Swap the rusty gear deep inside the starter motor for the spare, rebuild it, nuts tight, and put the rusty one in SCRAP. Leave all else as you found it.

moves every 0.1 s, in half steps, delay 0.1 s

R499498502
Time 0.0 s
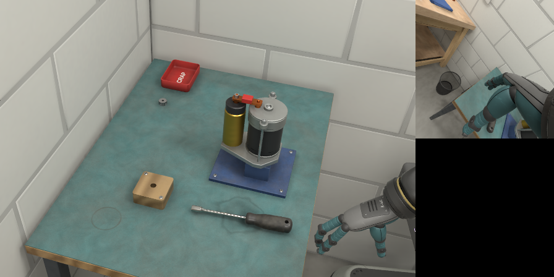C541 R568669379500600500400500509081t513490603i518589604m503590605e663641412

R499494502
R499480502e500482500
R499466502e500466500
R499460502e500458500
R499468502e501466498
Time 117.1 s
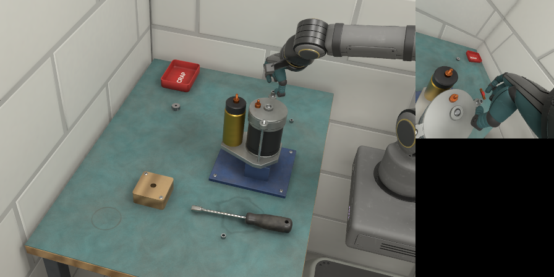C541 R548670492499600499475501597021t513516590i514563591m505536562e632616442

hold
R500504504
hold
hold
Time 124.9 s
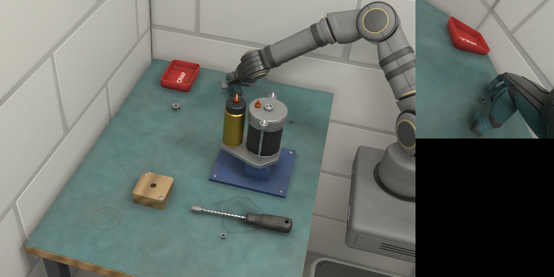C541 R531723555499600503476497597035t512507591i513572590m505536560e607638514

hold
Rt502497499
Rt503499499
Rt503500499
R499496497t503501499
R499472497t503501499
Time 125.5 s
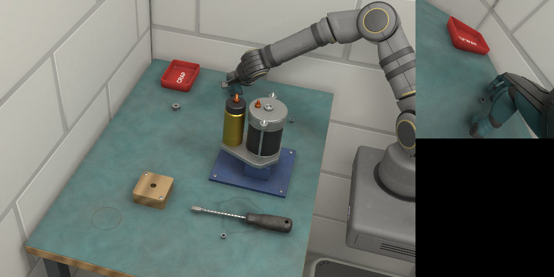C541 R532723555499600502476498597036t512504591i513569591m505536562e607638514

R500444489502502501500t503501499
R506416466502508501500t499504499
R512404438500514500500t498505499
R516402412498518499500e524438443
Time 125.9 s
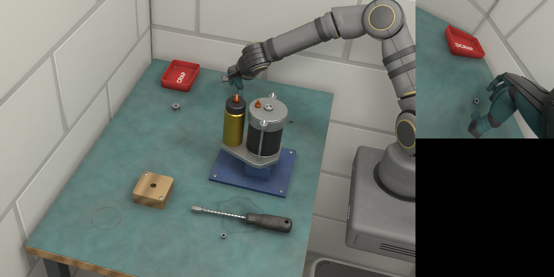C541 R532715553499600503477497597033t514507591i513569591m505536562e609634512

R519404398498522499500e524440436
R522404391498522499500e524444432
R523404387498524499500e523446427
R522404384498524499500e521452427
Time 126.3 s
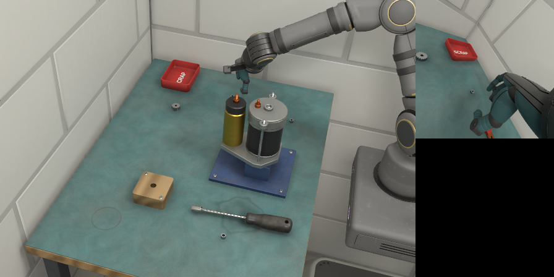C541 R535700537498600502488497599030t513510591i513569591m505536562e613625502

R522406384499524497500
R522406384499524497500
R522406384496524499500
R523406383496524499500
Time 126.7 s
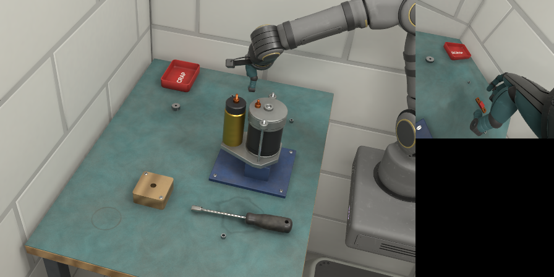C541 R538685520499600502501498600030t513510591i513569591m505536562e616617490

R522412380496526499500
R523420376498526499500
R523436372498526499500
R525462372498526499500e490500481
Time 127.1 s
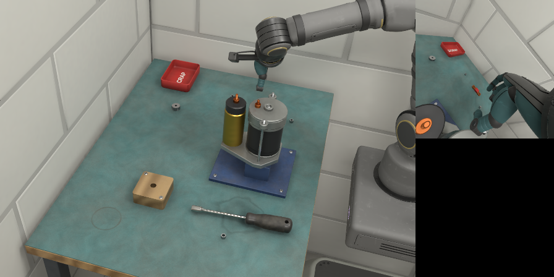C541 R542672501499600501515499599030t513510591i513569591m505536562e618614479

R521490386497524497500e481504499
R517518416497518497500e477506510
R512528447498512499500e479506511
R506526472e486504508
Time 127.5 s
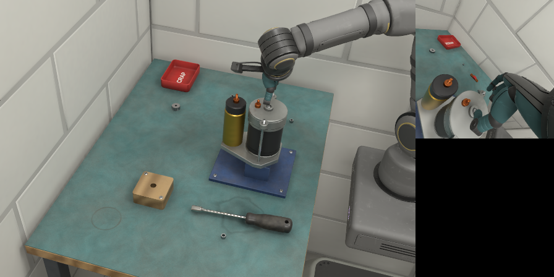C541 R545671484500600500526500597030t513510591i513569591m505536562e617614477

Re494504504
hold
hold
hold
